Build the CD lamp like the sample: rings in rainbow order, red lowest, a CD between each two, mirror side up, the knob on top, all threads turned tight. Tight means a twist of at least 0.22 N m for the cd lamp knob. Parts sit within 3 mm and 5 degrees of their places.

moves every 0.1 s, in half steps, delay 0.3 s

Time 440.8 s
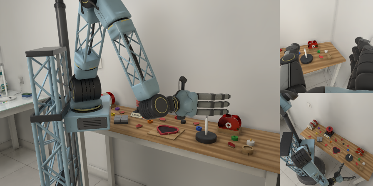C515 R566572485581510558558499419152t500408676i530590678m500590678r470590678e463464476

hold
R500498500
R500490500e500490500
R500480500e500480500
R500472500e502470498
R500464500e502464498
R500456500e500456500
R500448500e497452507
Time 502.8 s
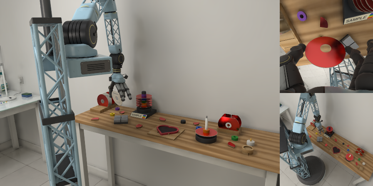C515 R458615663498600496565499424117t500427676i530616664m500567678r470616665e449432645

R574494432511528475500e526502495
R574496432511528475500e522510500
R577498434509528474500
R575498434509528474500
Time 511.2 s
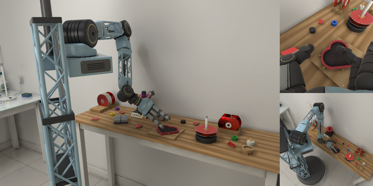C515 R531630597581558508511499401063t500453676i530622659m500539678r470625657e469499662

R432500550495462515500t500502500m500499500r500501499e457486510
R433498554494462513500t500505499i500501499m500494499r500497503e459482508
R435502552492462514500t500503500i500503497m500501500r500500501e453480509
R435502552490460512500i500505496e453478507
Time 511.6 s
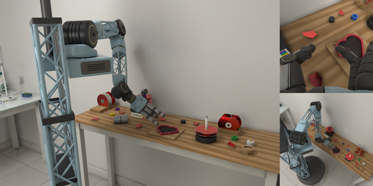C515 R516630608570567527537499407058t500456676i530621660m500538678r470625656e459497665

R433500552490462512500e452470505
R433500552490462512500i500503497e450468504
R433500552490462512500e449466502
R433500554488462511500e451460497
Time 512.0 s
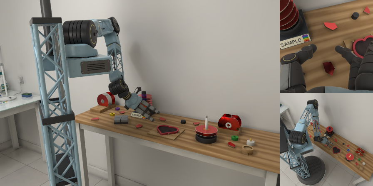C515 R502630620554574539561498421055t500459676i530623659m500537678r470624657e449493667

R433500556488462511500e449452498
R433502554487462509500e446454496
R431502554485462507500e447450492
R429500555485464507500e447448488
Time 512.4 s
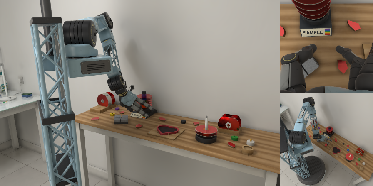C515 R489631630539580545578498438056t500459676i530624657m500538678r470624658e438485667

R428500559485464507500e446446486
R422500562487464505500e444446484
R415500568486466503500e437448480
R411502568488474502500e433452479
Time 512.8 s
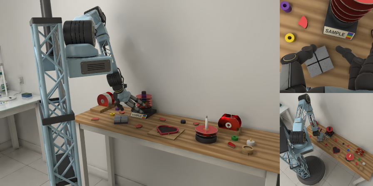C515 R472631643520587544593497464056t500459676i530624657m500538678r470624658e426475666

R413502566492482502500e435462478
R426500557494488501500e447470480
R447500541e462482485
R470500524e480492492
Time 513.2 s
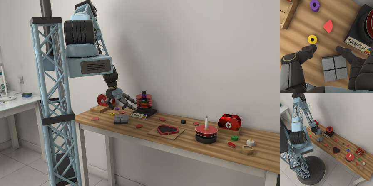C515 R455632656509591540599496485056t500459676i530624657m500538678r470624658e413465662

R487500509500500502500e493498497
R498500500e504500501
hold
hold
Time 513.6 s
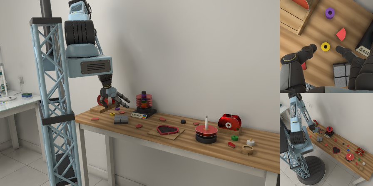C515 R445632664508592538599496489056t500459676i530624657m500538678r470624658e404460659

R502518500t500504500m500497500
R502536498t500505500m500495500
R502548498t500505500e493554516
R502548500t500501500m500498500
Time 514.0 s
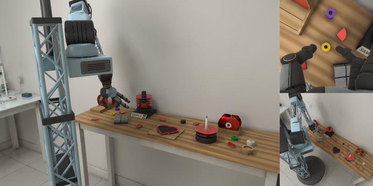C515 R445632664507592538599497489056t500459676i530624657m500538678r470624658e404460659

R500540500t500505499i500497502m500494499r500499500
R500528500t500501500i500501500m500500501r500501499
R500516498t500503499i500500501m500496499r500501499
Rt500501500i500502499m500501500
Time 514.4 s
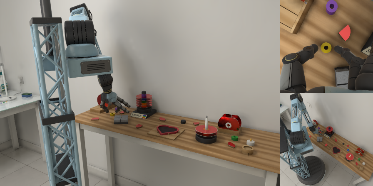C515 R445642664507592538599497489047t500463676i530624657m500534678r470623658e404470662

Rr500505496
hold
Rm500499501r500503497
Rt500504500m500496500
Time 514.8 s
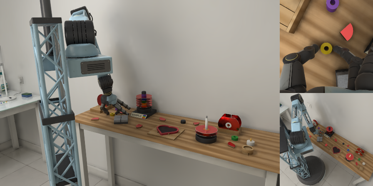C515 R445645664507592538599497489042t500466675i530625657m500531677r470621660e404474663

hold
Rt500504500m500495500
Rt500504500m500496500
Rt500504500m500496500
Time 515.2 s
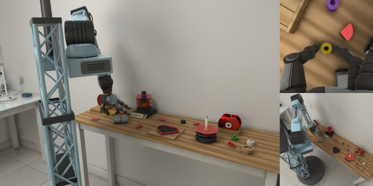C515 R445645664507592538599497489039t500468675i530624657m500530678r470625657e404474663

Rt500499500m500499500
Rt500502500i500499500m500495499r500498502
Rt500505499i500496503m500491497r500493506
Rt500507498i500493506m500488496r500493506
R502496500i500492506r500492506
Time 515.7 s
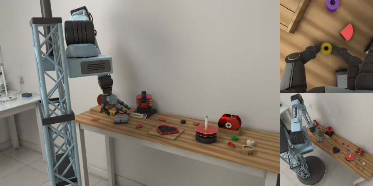C515 R445645664507592538599497489033t500470676i530624657m500527678r470625657e404474663

R502482498t500508498i500492506r500492506
R507466495i500492506r500492506e498468492
R521460482i500492505r500492505
R541462468500502500500i500492505r500492505
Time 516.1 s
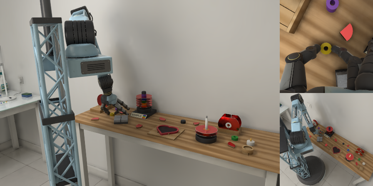C515 R445644664507592538599497489030t500471676i530616664m500525677r470616664e404474663

R562464453500506500500i500492505r500492505e551480502
R578466440500510500500i500492505r500492505e566486505
R585468432500512500500i500492504r500492504e573492506
R586470430500516500500e578496505
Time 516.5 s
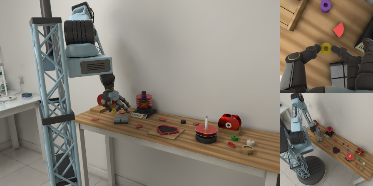C515 R451636659508592539599497488030t500472676i530607670m500525677r470607670e407468662

R588474430500520500500i500495502r500496502e582494504
R587476432500524500500i500496502r500496501e586496500
R589476432500524500500e585496498
R586478430500524500500e591494494
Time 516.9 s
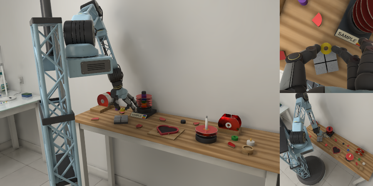C515 R468630645511592538598497478030t500472676i530598675m500525677r470598675e422465663

R588478430500524500500e594496490
R588480430500524500500e593496486
R589480432500524498500e592494480
R587480432500526498500e593494474
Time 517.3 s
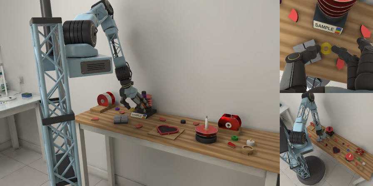C515 R486625631517592535592497462030t500472676i530594677m500525677r470594676e440465663

R588480430500526500500e592488472
R588480430498524500500e591488464
R588482430498524500500e588486460
R588482430500524498500e587488456
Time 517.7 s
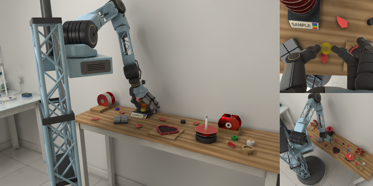C515 R505621616524592532584497446030t500472676i530594677m500525677r470594676e460464658

R587482432500524498500e583482453
R589482432500524500500e576482452
R589482432500524500500e572482449
R588482430498524498500e567482446
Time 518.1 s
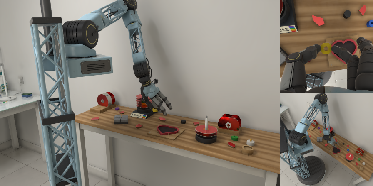C515 R523617602529592527573497432030t500472676i530594677m500525677r470594676e480461650

R588482430498526498500e563478445
R586482430500526500500e562480443
R587482432500524500500e558482442
R588482430500522500500e556482440
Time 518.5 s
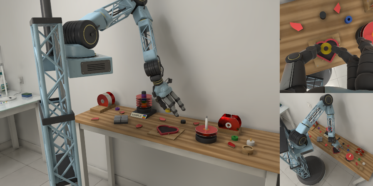C515 R542613587533592521560496420030t500472676i530594677m500525677r470594676e495457639

R589482432500518498500e553484439
R589484432500514498500e551486439
R585484434498510500500e547488438
R576484438498508500500e542494443
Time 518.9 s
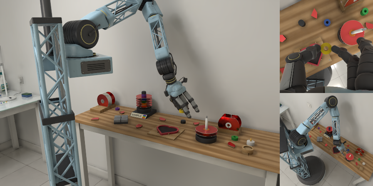C515 R560610572536592516546497411030t500472676i530594677m500525677r470594676e508453627

R558488452e530498457
R539492468500502498500e521502471
R520496486e510502488
Re504502497
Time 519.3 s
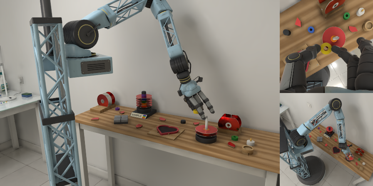C515 R576607559537592513540497408030t500472676i530594677m500525677r470594676e519450613

hold
hold
R519502494
R537504491e515510485
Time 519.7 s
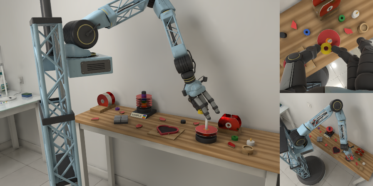C515 R580606556537592512539496408030t500472676i530594677m500525677r470594676e521450609

R539510490e517516484
R527516495e515520491
R514520497e514524497
R506524499e512524500
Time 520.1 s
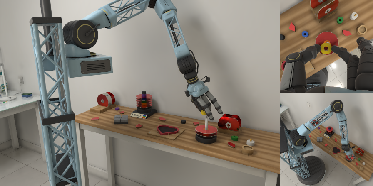C515 R585607555537592512539496408030t500472676i530594677m500525677r470594676e523451608

R500528498e511528504
R498532500e509530506
R500542502e514542508
R500556500m500490498e518556507
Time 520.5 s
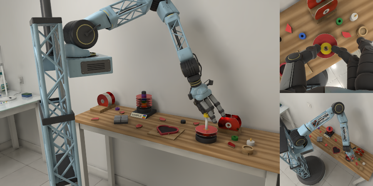C515 R588612554537592512539496408030t500472676i530594677m500525677r470594676e526455607

R500560500e518560507
R498554500e515552503
R498540500e509540506
R498526498e507528503
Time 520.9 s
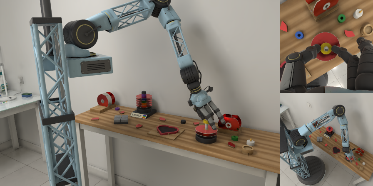C515 R588622554537592512539496408030t500472676i530594677m500525678r470594676e529464608

R500512500e504514499
Re502504498
hold
hold
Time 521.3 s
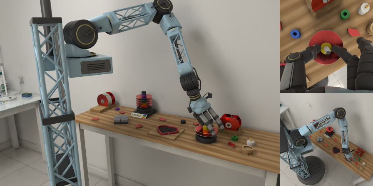C515 R587629554537592512539496408030t500472676i530594677m500525678r470594676e531473609

Rt500506498m500492498
Rt500502499m500497499
Rt500499500m500501500
hold
Rt500499500
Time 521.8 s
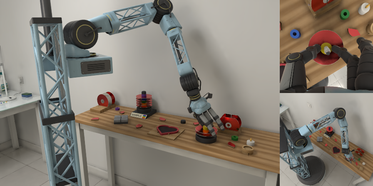C515 R587629554537592512539496408030t500472676i530594677m500526678r470594676e531473609

Rt500499500m500501500
Rt500496500i500504498m500504500r500504498
hold
Ri500511495r500511495
Rt500499500i500517490r500518490
Ri500516490
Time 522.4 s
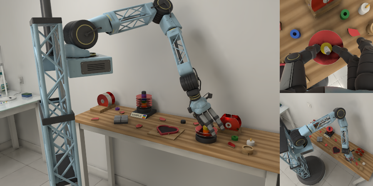C515 R587629554537592512539496408035t500470676i530595676m500528679r470595676e531473609

Ri500514490r500514490e510484476
Ri500512491r500511492e517466454
Ri500509493e522458437
R500500498i500506495r500506495e522460435
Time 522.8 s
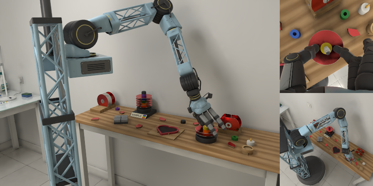C515 R587629554537592512539496408041t500467676i530611668m500531679r470611667e531473609

Re520462435
Re518466435
Re516468436
Re514472436
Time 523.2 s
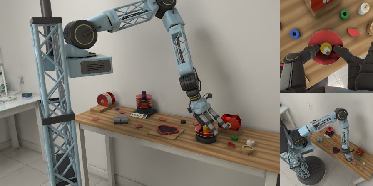C515 R587629554538592512539496408041t500467676i530623658m500531679r470622659e535465598

R500498500e514474434
Re512476437
Re510480439
Re510484439
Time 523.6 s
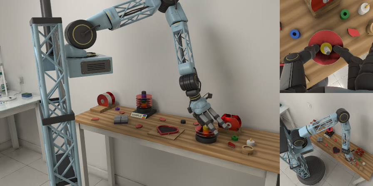C515 R588629554538592512539496408041t500467676i530625657m500531679r470624657e538459585

Re509484441
Re507486444
Re506488446
Re506490446
